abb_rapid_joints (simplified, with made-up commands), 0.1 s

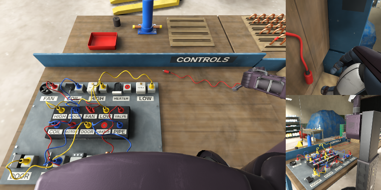R joints 70 62 -116 67 12 -48 59, 493 -590 58, -12 -79 -60, 99 -15 0, 16, tips 13 19 104, 13 59 105, 5 36 62, -9 33 56, -18 33 50. Torso joints 730. Base. Head 0 62. Camera 115 -3 612, 47 0 -88, 0 -100 0
MoveAbsJ [70.1,62.3,-115.5,66.7,12.2,-48.3,58.5], v10, fine, tool0;
g_MoveTo 16.0;
Set_thumb [12.6,19.3,104.4];
Set_index [12.8,59.4,105.5];
Set_middle [5.2,36.4,62.2];
Set_ring [-8.6,33.4,55.7];
Set_little [-18.0,33.0,50.0];
Set_torso [729.9];
Set_base [0.0,0.0,0.0];
Set_head [0.0,62.1];

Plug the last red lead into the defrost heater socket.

MoveAbsJ [69.4,61.8,-115.4,65.7,12.0,-47.7,59.1], v40, fine, tool0;
Set_thumb [12.7,18.7,104.4];
Set_index [12.9,59.5,105.4];
Set_middle [5.2,36.5,62.4];
Set_ring [-8.7,33.3,55.7];
Set_little [-17.3,33.0,49.5];
Set_base [0.0,0.1,0.0];
Set_head [0.1,62.0];
